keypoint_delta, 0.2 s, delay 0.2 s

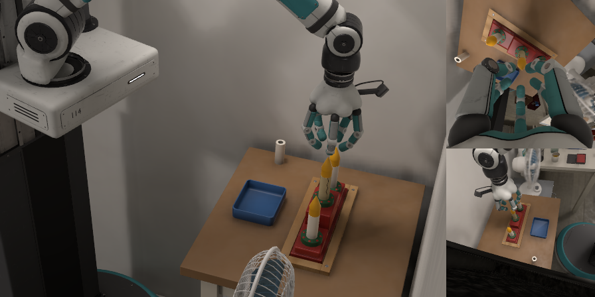R 244 895 1300, 0 100 0, -68 0 -73, 38, tips 0 -27 147, 25 -8 146, 16 22 146, -16 22 146, -25 -8 146. Camera 1125, 1 58 82, 100 -2 0

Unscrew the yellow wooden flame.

R497541496504500503497500497i500500500m500500500r500500500l500500500
